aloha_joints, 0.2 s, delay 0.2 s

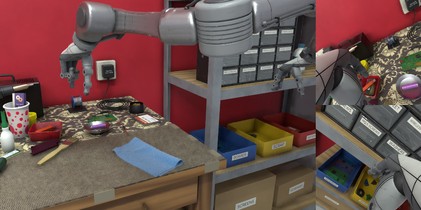R joints -7 -6 -63 129 -41 -104 40, 337 17 841, 0 0 -100, 100 0 0, 104, tips 9 -10 133, 25 112 135, 7 113 135, -11 113 131. L joints -24 74 24 91 70 -51 10, 430 799 926, 5 2 -100, -94 -34 -5, 43, tips 12 -10 134, 16 -91 135, 7 -47 80, -11 -43 71. Torso joints 719. Camera -456 985 1148, 85 -43 -30, -45 -89 0
[-0.411, 1.288, 0.418, 1.594, 1.217, -0.896, 0.178, 0.41, 0.012, -0.010, 0.134, 0.016, -0.091, 0.135, 0.007, -0.047, 0.080, -0.011, -0.043, 0.071, -0.122, -0.097, -1.107, 2.253, -0.718, -1.822, 0.690, 1.00, 0.009, -0.010, 0.133, 0.025, 0.112, 0.135, 0.007, 0.113, 0.135, -0.011, 0.113, 0.131, 0.719]

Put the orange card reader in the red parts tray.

done
